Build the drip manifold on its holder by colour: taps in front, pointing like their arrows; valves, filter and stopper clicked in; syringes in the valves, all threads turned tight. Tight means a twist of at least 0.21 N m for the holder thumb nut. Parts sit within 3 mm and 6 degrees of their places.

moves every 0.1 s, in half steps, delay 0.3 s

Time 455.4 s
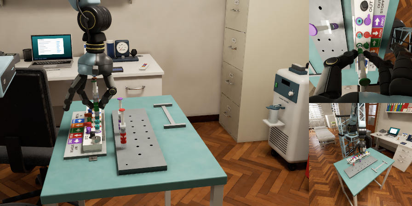C520 R447591503494600500401494489013t500481676i530596676m500517678r470596675e390426527

Rt500495500m500504499
Rt500491500i500514492m500509500r500513493
Rt500493500i500517490m500507500r500517490
Ri500516490r500519487
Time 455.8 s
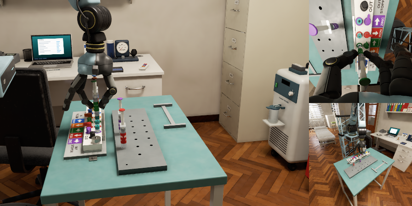C520 R447591503494600500401494489016t500479676i530596676m500519678r470598675e390426527

Ri500515489m500501500r500514490
Ri500512491r500511492
R500496500i500509493
R500486500i500505496r500503497
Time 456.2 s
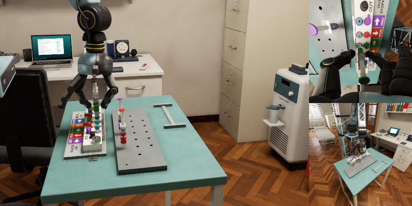C520 R447591503494600500401494489030t500472676i530611667m500526678r470613666e390426527

R500464500
R499434498r500503497e445474495
R498412501r500504496e424468492
R498400501e418468492
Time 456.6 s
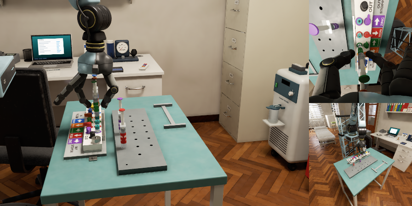C520 R447588503494600500401494489031t500472676i530624658m500526678r470622659e387425528

R501408497500492500500
R507430491498478501500
R513458482498460501500
R518482474501440502500
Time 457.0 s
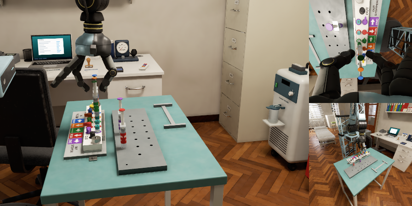C520 R446573503494600500401494489031t500472676i530625657m500526678r470622660e374420526

R518496470501428502500
R522500466500422500500
R522502466500420500500
R522502466500420500500
